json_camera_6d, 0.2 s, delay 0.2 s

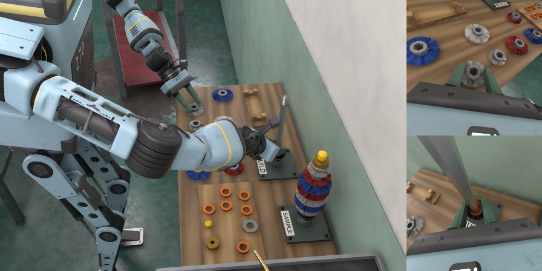R 224 33 1216, 62 8 78, 64 53 -56, 32. L -35 -112 1464, 62 78 7, -63 55 -54, 43. Base. Camera 971, -2 -71 -70
{"right": {"position": [0.224, 0.033, 1.216], "rotation": [0.457, -0.843, -0.283, 0.635, 0.532, -0.560], "gripper": 0.032}, "left": {"position": [-0.035, -0.112, 1.464], "rotation": [0.464, -0.294, -0.836, -0.632, 0.551, -0.545], "gripper": 0.043}, "base": [0.000, 0.000, 0.000]}

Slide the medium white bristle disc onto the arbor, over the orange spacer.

{"right": {"position": [0.224, 0.034, 1.217], "rotation": [0.457, -0.843, -0.282, 0.636, 0.532, -0.560], "gripper": 0.045}, "left": {"position": [-0.036, -0.111, 1.465], "rotation": [0.469, -0.292, -0.833, -0.632, 0.547, -0.548], "gripper": 0.000}, "base": [0.000, 0.000, 0.000]}
